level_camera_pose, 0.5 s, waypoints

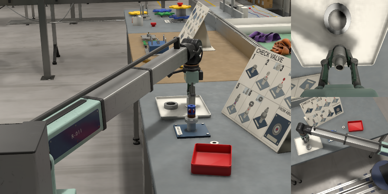R 177 641 1933, 0 100 0, -6 0 100, 36. Base. Camera 673, -1 31 95, 100 2 0
R544660733500600500494500600036 B500500500

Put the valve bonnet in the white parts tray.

R544660733500600500494500600053
